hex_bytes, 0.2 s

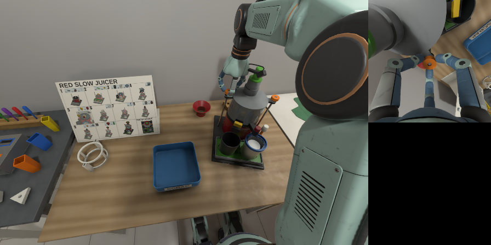R 188 384 481, 0 100 1, -93 0 -36, 28, tips 0 -22 147, 19 11 146, -19 10 146. Base. Head -8 51. Camera 644, 0 78 63, 100 0 0

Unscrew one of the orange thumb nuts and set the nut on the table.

8048028027F97FDD46B8B8007CD8028218118027D281A802800800800800800
